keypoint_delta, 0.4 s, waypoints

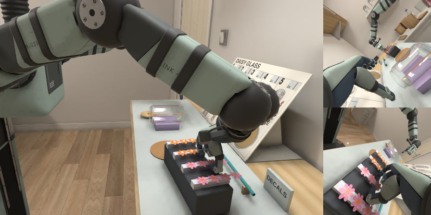R 112 277 422, -1 100 1, -29 -1 96, 22, tips 13 15 91, 14 64 91, 6 36 62, -9 34 56. L 97 229 836, 7 86 -50, -13 50 85, 81, tips 13 10 103, 18 -89 104, 3 -89 105, -11 -90 102. Base. Camera 356, 1 32 95, 100 -3 0

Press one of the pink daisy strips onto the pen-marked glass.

R500499500498499504501499495t501502500i500499500m500500500r500500500 L500500500 B500500500
